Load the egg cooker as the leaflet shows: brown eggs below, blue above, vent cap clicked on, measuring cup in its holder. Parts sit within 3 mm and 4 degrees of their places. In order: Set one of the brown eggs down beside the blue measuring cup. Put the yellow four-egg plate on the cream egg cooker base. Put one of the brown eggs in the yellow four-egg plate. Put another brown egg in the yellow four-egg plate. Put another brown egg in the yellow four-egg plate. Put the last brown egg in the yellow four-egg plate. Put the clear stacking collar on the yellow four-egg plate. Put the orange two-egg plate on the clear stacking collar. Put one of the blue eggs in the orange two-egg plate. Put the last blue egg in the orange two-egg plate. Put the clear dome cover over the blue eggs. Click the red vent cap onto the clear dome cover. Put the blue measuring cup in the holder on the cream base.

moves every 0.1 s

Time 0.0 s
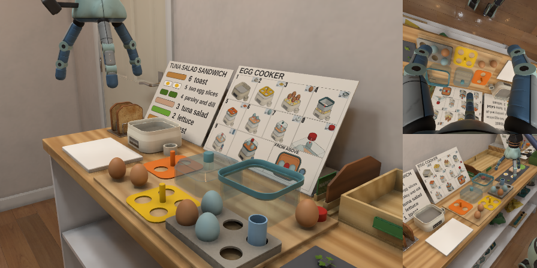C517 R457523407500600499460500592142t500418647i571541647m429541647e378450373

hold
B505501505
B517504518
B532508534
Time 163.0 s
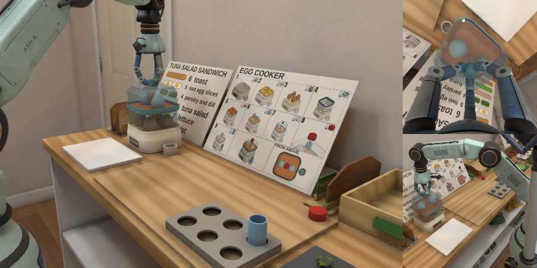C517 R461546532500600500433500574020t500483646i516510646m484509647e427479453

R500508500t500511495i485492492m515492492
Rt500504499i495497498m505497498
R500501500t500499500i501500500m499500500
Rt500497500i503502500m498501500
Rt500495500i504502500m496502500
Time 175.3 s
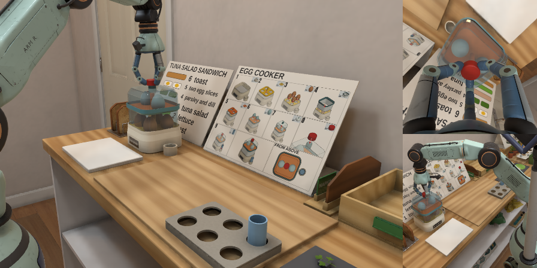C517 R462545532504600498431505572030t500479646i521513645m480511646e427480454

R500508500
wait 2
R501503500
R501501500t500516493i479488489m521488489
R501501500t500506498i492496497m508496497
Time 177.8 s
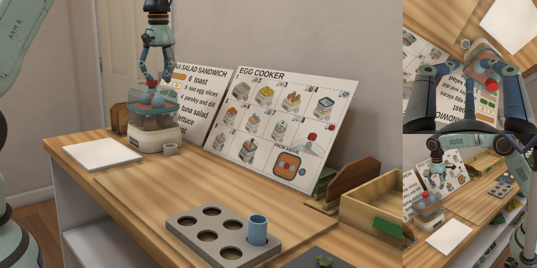C517 R472539508501600501431500572044t500470647i526515647m474515646e427466435

R521513451501501502500
R521513451501500501500
R521513451501500501500
R521513450502500502500
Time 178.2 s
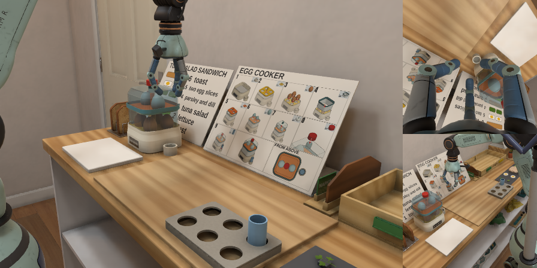C517 R481545486498600504431496573044t500470647i526515647m474515646e427460423

R521513451502501502500
R521514450501501502500
R521514450501500501500
R521513452501500501500
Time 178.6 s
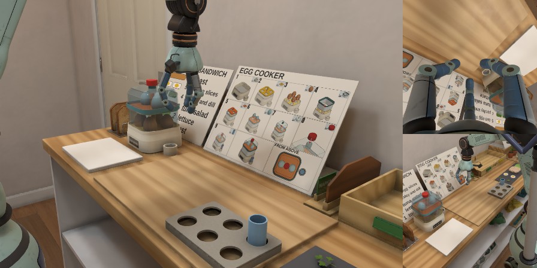C517 R490551464495600507432491573044t500470647i526515647m474515646e427458414

R521513450501501502500
R521514450501500502500
R521514450501500501500
R521514452501501501500
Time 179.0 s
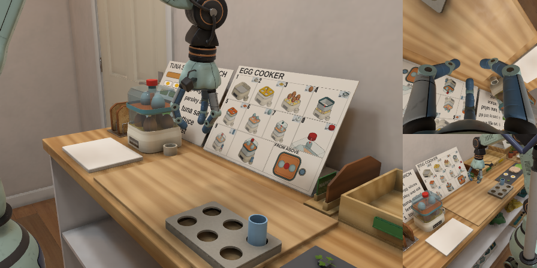C517 R499557443492599510433487573044t500470647i526515647m474515646e431458409

R521514451501501502500
R521514450501500502500
R521514450501500501500
R521514450501500501500
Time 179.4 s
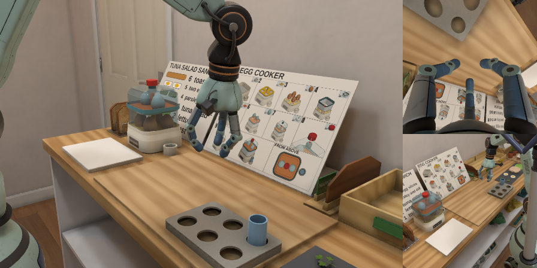C517 R508563421489598513433483573044t500470647i526515647m474515646e438460404

R521514450501500502500
R521514451501501502500
R521514450501501501500
R521514451501500501500
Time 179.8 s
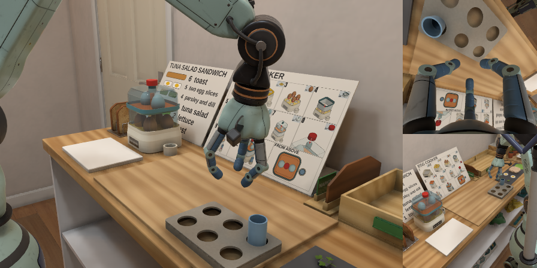C517 R518569399486598516435478572044t500470647i526515647m474515646e449466397

R520514453501500502500
R518513456
R514511467500500501500
R509508479
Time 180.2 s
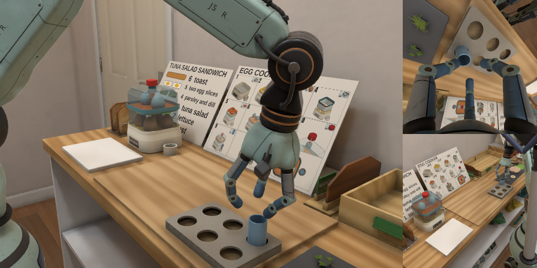C517 R525574383483597518435475572044t500470647i526515647m474515646e459473388

R504504491500500500500
hold
R499500500
hold
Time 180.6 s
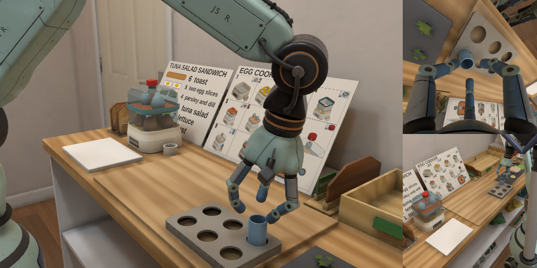C517 R525575381484597518435476572044t500470647i526515647m474515646e460474387

R500500500
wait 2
R500504500
R501508500
R501515500
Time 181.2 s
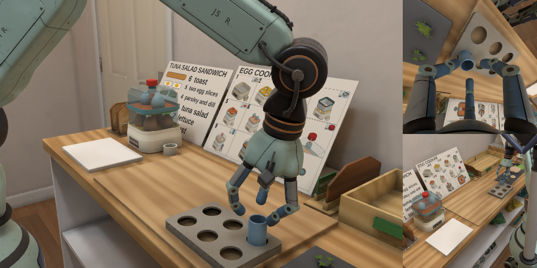C517 R525577381483597518435476572044t500470647i526515647m474515646e461475387

R501519500
R500516500
R500511500
hold
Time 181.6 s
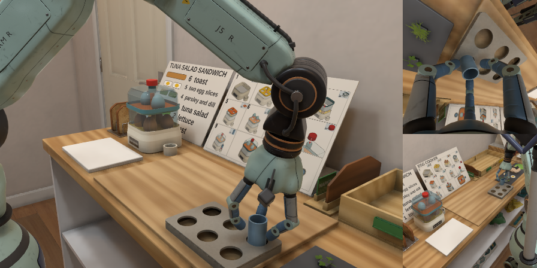C517 R525583381483597518435476572044t500470647i526515647m474515646e464478387

hold
R500500500t500506500i496497500m504498500
hold
Rt500506500i496497500m504498500
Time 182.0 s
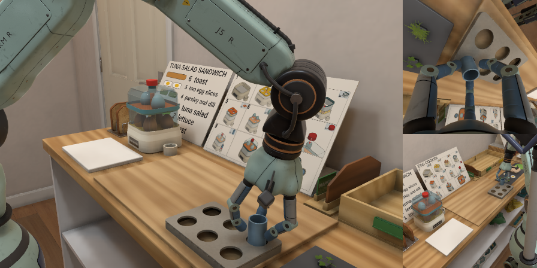C517 R525584381484597518435476572037t500475647i523513647m476513646e464478387

Rt500506500i496498500m504498500
Rt500506500i496498500m504498500
Rt500506500i496498500m504498500
Rt500503499i497498499m502498499
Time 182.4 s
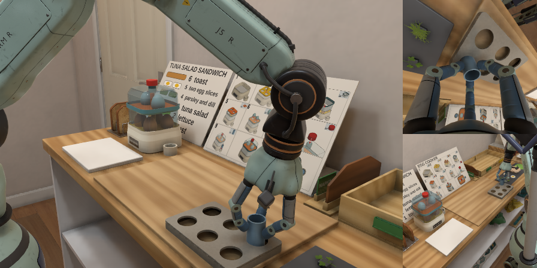C517 R525584381484597518435476572030t500480648i521512647m479513647e464478387

Rt500506496i492495496m508495496
Rt500510494i487492493m513492493
Rt500510495i488493494m512493494
Rt500508497i491495496m509495496
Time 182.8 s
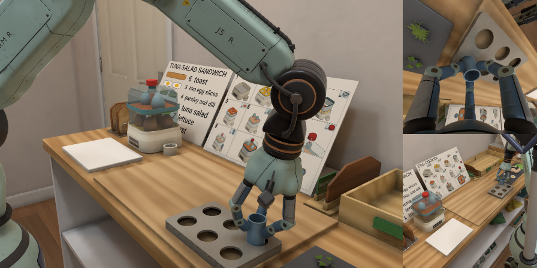C517 R525584381484597518435476572028t500480646i519511646m480511646e464478387

R500499500
R500493501
R499485502
R496478510
